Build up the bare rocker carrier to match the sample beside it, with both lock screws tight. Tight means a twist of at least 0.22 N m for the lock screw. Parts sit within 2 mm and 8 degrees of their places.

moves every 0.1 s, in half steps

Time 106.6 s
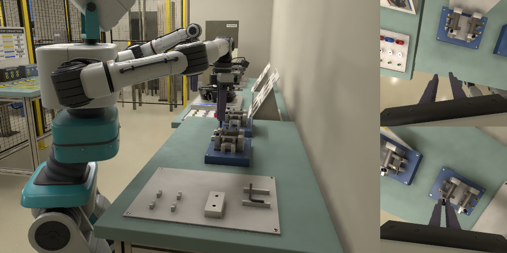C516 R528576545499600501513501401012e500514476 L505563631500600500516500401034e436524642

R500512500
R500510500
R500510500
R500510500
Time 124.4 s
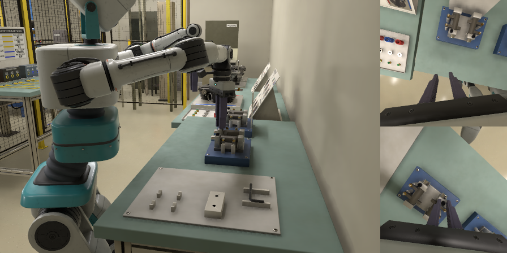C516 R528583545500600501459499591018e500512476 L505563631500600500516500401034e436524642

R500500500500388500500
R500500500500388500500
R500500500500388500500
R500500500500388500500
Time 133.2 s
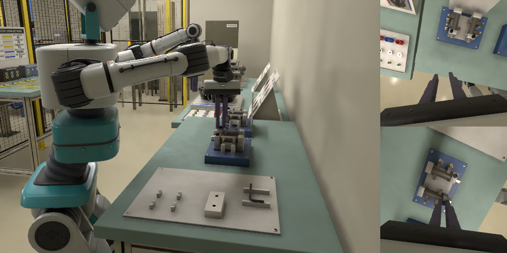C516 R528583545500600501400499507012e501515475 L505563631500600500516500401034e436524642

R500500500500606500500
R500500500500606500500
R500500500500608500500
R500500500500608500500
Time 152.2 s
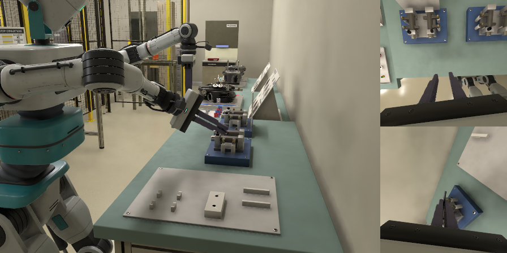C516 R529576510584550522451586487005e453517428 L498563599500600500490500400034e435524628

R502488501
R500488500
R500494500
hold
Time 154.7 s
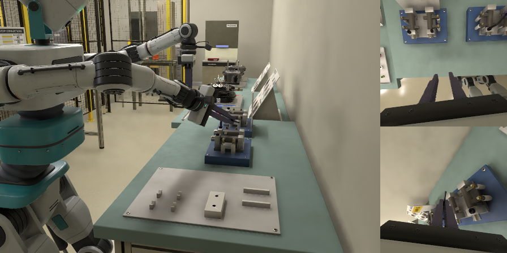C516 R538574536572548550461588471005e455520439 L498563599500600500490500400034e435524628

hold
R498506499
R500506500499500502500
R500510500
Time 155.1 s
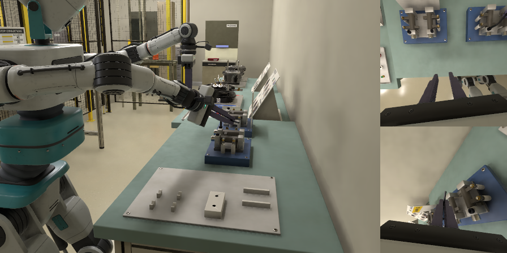C516 R538574536572548550461588472005e455520439 L498563599500600500490500400034e435524628

R500510500
R500510500
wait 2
R500506500
R500502500
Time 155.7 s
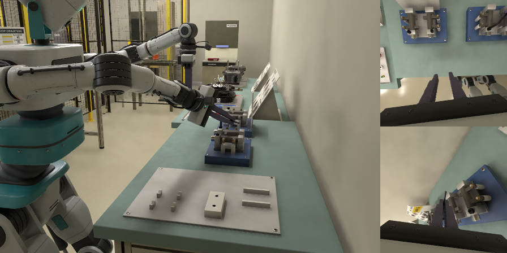C516 R538575536572548550461588472005e455520439 L498563599500600500490500400034e435524628

hold
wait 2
R499504502
hold
R497504501
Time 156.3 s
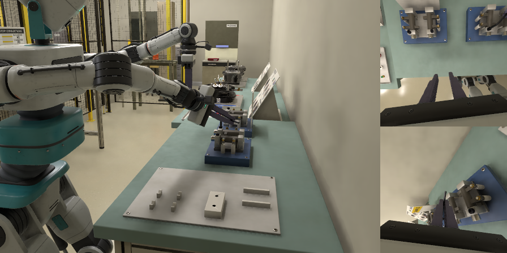C516 R538574536572548550461588471005e455520439 L498563599500600500490500400034e435524628

hold
R498504499
hold
R501498498
hold
R503498499
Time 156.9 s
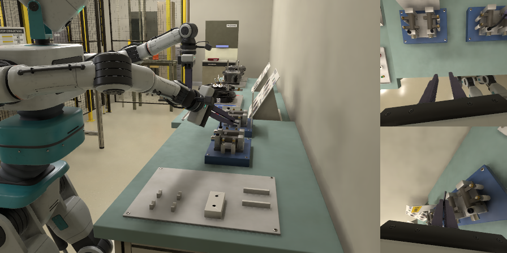C516 R537575536572549550461587471005e455520439 L498563599500600500490500400034e435524628

R502500501
hold
R500504500
R500506500
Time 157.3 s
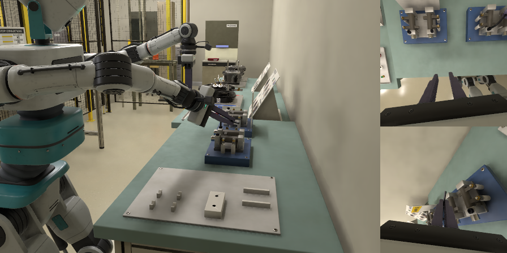C516 R538575536572549550461587471005e455520439 L498563599500600500490500400034e435524628

hold
hold
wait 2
R500504500
hold
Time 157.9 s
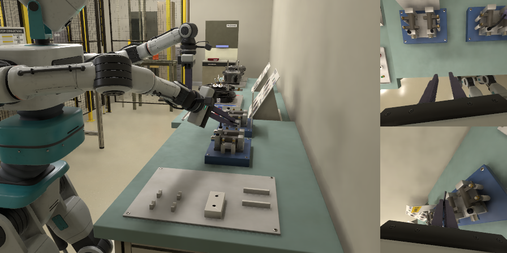C516 R538576536572548550461587471005e455521439 L498563599500600500490500400034e435524628

hold
R498504499498508499500
R495502496498518499500
R492502494500520500500
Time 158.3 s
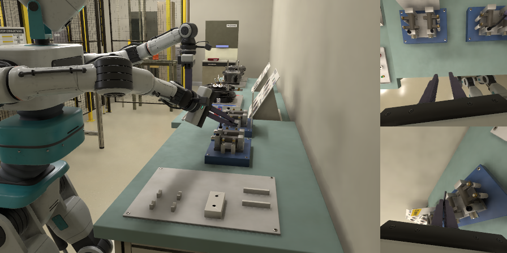C516 R537576535576548543459588475005e455522440 L498563599500600500490500400034e435524628

R490504493500520500500
R488504492500520500500
R486504493499520502500
R486504493499520502500
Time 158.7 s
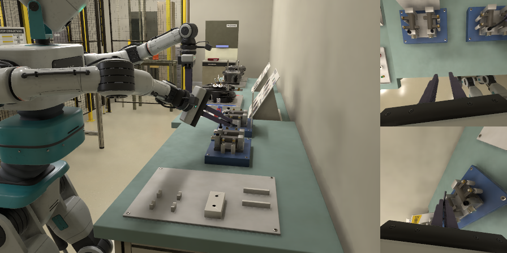C516 R535576534582548531456588482005e455523444 L498563600500600500490500400034e435524628

R485504495499520502500
R485504495499520502500e499492530
R485504495499520502500e498490532
R484502497499520502500e498500532
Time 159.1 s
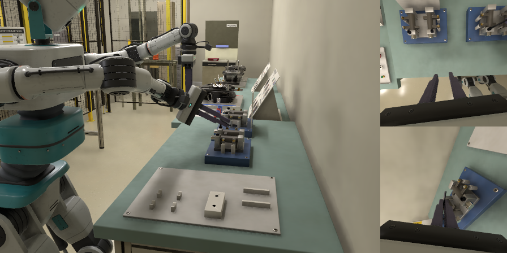C516 R533576533586547518454588489005e455523450 L498563600500600500490500400034e435524628

R484502497499520502500
R484502497499518502500
R484502497499518502500
R485504499501512503500
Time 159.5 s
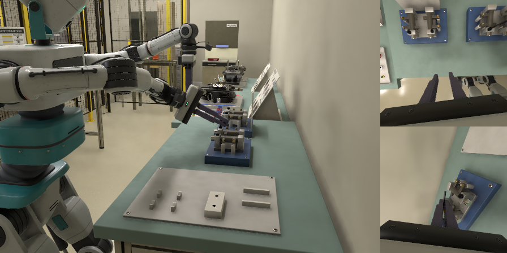C516 R532576532588547506453588494006e454524457 L499564600500600500490500400034e435524628

R485504499
hold
hold
R497504501503494504500
R505504503503486504500
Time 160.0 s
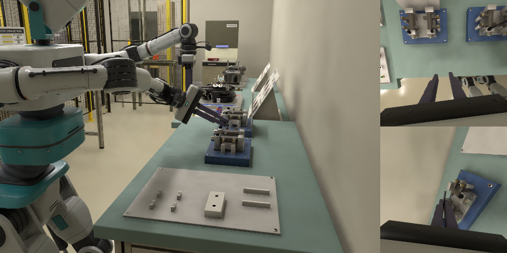C516 R532576532588547507453588493005e454524457 L498563599500600500490500400034e435524628

R505504503
R504502502
hold
hold
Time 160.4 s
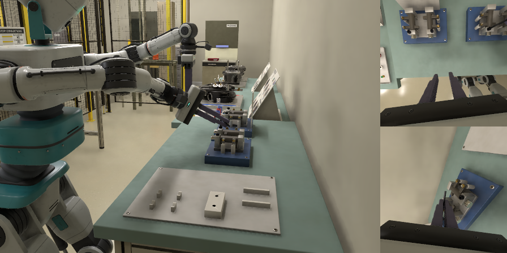C516 R533576532587548512452588492005e455524455 L498563599500600500490500400034e435524628

R502500501
R502498501
R502494501500500500500
R502490501
R502486501
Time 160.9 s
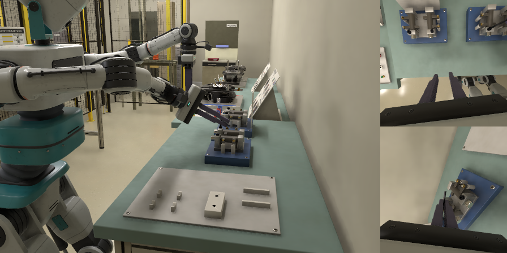C516 R533576532586549511452587491005e455523455 L498563599500600500490500400034e435524628

hold
hold
hold
R499482497504502502500
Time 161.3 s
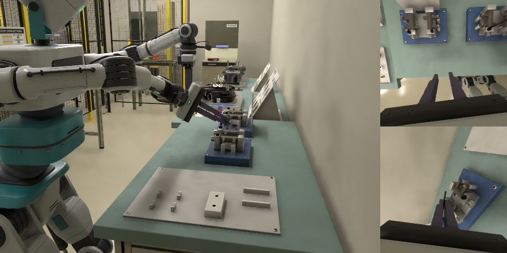C516 R533574532587548512452588492005e455523455 L498563599500600500490500400034e435524628

R501464489510506503500
R503462470527516509500
R505472453544528515500
R507482444556536518500
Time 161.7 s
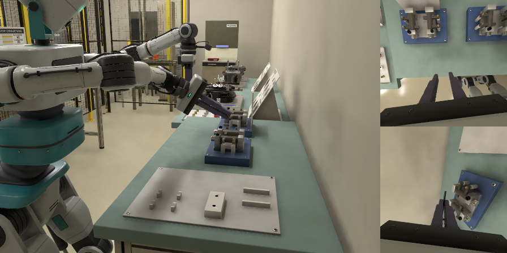C516 R533567528585551511448585510005e455521448 L498563600500600500490500400034e435524628

R507492439558540519500
R506498441556540518500
R507502444552540516500
R505506447548538516500
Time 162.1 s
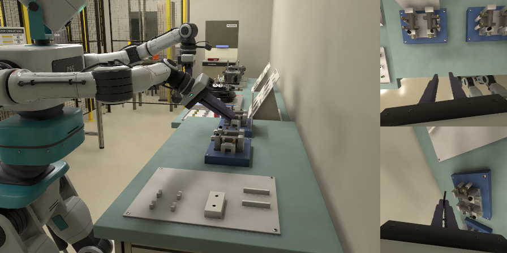C516 R535566515581558510448562559005e455526436 L498563599500600500490500400034e435524628

R506508452542536514500
R504508455539532512500
R504508460537532511500
R504508460534532512500
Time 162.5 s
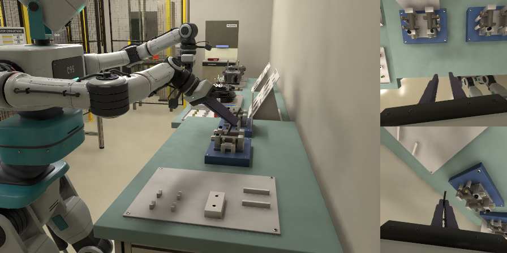C516 R536568503576564509465529589005e454532429 L498563599500600500490500400034e435524628

R504508460532530511500
R505508462531530508500
R505508462531530508500
R503512461531532510500
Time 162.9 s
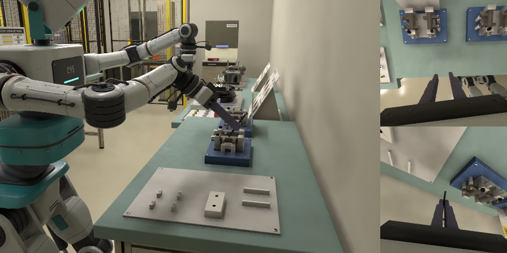C516 R537569495573568508486503599005e452536424 L498563599500600500490500400034e435524628

R504512460531534510500e494510484
R505512458532536511500
R504514455534538512500
R503516453537542511500
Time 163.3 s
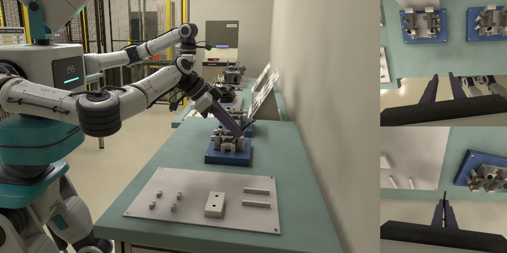C516 R538572485568573506515478596005e451540420 L498563599500600500490500400034e435524628

R505518449539546512500
R506520445540550513500
R506524441542554514500
R506530436542558514500
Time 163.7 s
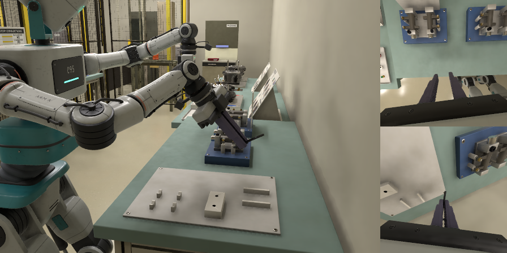C516 R539577473563578505552454572005e448545416 L498563599500600500490500400034e435524628

R504532436544562515500
R505536434544564515500
R506544432542566514500
R506552436538566514500
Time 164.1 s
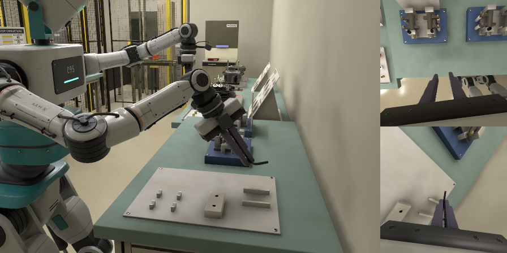C516 R540585458555583503581445521005e445551414 L498563599500600500490500400034e435524628

R505556443532560511500
R503554461523540507500
R501546479512522503500
R501526489504510502500
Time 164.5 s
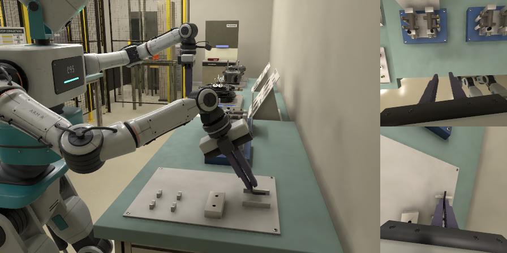C516 R541596449550586502586450485005e443556413 L498563599500600500490500400034e435524628

hold
hold
R499500502500500500500
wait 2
R497506501
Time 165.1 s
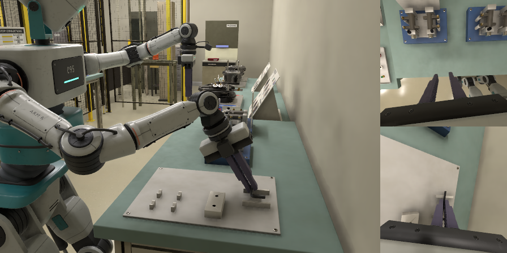C516 R541598449550587501585451482005e443557414 L498563599500600500490500400034e435524628

R496514500499502502500
R498516499497502501500
R500512500
hold
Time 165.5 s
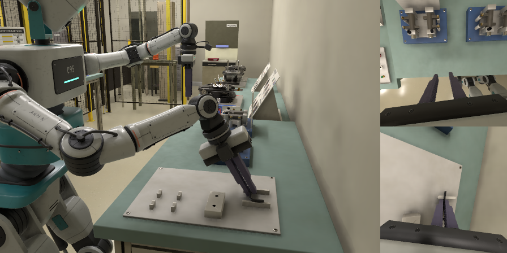C516 R541601449550587500585451482005e443558414 L498563599500600500490500400034e435524628

hold
R500502500500500500510
R500502500500500500508
hold
hold
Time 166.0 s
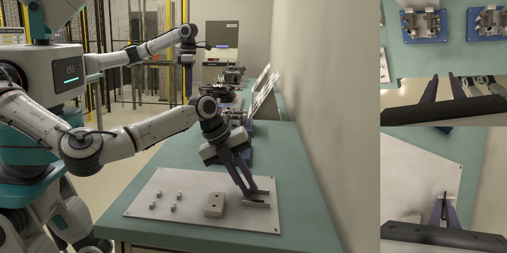C516 R540601449550587499585451482015e442558414 L498563599500600500490500400034e435524628

hold
hold
hold
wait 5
R492484498
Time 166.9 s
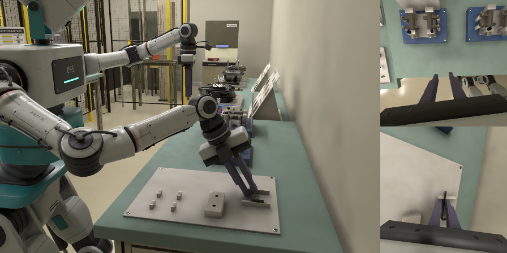C516 R540601449550587499585451482013e443558414 L498563599500600500490500400034e435524628

R482466500500500500510
R475448501
R470436503502500501530
R466426506
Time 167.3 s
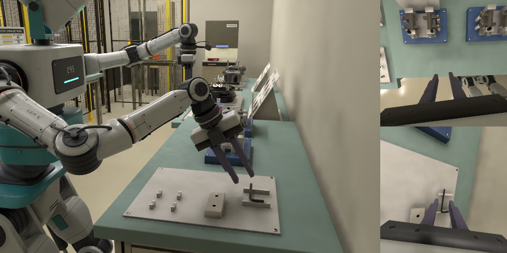C516 R534588449550587500585451482043e442555410 L498563599500600500490500400034e435524628

R463420507499500502528
R463418509
R465422508500500500508
R473440505
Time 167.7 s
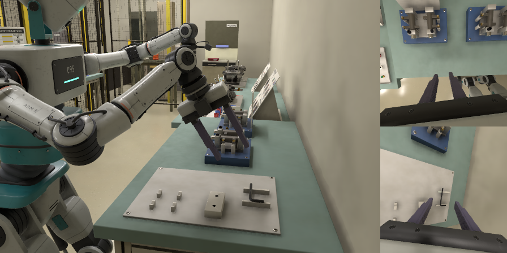C516 R526571451550586500585450482070e443549408 L498563599500600500490500400034e435524628

R483458503
R490478502
hold
hold
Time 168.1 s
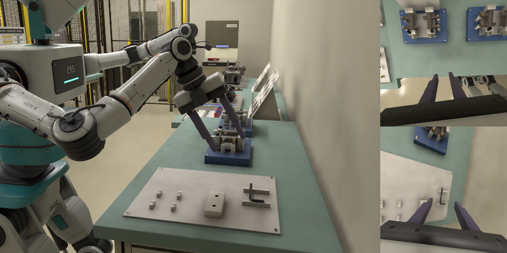C516 R525567451550587500585451482070e443547408 L498563599500600500490500400034e435524628

hold
hold
hold
hold
